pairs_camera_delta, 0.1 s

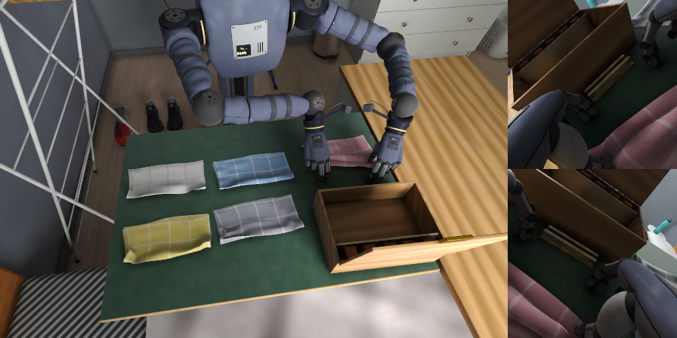R 222 -3 961, 12 60 79, 7 79 -61, 55, tips 15 12 124, 24 82 125, 6 82 125, -10 40 67, -21 39 60. L 391 -1 960, -13 58 80, 21 -77 60, 63, tips 16 -8 125, 24 -86 125, 6 -87 125, -9 -40 66, -21 -39 60. Base. Camera 799, 0 -58 -82

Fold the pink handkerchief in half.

R: position x=+0 y=+3 z=+0 grip=-5 thumb thumb_x=+1 thumb_y=+5 thumb_z=+0 index index_x=+0 index_y=-3 index_z=+0 middle middle_x=+0 middle_y=-2 middle_z=+0 ring ring_x=-1 ring_y=+0 ring_z=+0 little little_x=+0 little_y=+1 little_z=-1 | L: position x=+0 y=+3 z=+0 rotation rx=+0.0 ry=+0.3 rz=+0.4 grip=-5 thumb thumb_x=+0 thumb_y=-4 thumb_z=+0 index index_x=+0 index_y=+2 index_z=+0 middle middle_x=+0 middle_y=+2 middle_z=+0 ring ring_x=-1 ring_y=+0 ring_z=-1 little little_x=+0 little_y=+0 little_z=+0 | base forward=+0 left=+0 turn_left=+0.0
